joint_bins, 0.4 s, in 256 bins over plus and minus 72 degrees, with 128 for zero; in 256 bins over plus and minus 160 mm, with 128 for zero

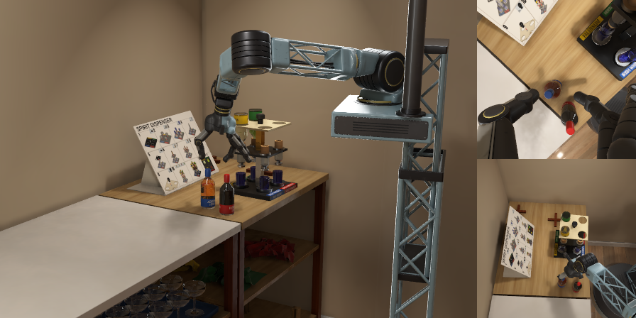R joints -53 80 -72 123 -79 -55 -99, 654 -66 198, 23 -18 -96, -89 -44 -13, 66, tips 0 -45 176, 30 125 157, 0 44 178, -30 125 157. Torso joints 707. Base. Camera -183 2366 827, 28 -93 -24, -96 -29 1

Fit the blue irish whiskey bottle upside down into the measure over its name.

125 132 130 122 121 128 118 110 128 128 128 128 128 128 128 128 128 128 128 128 128 128 128 128
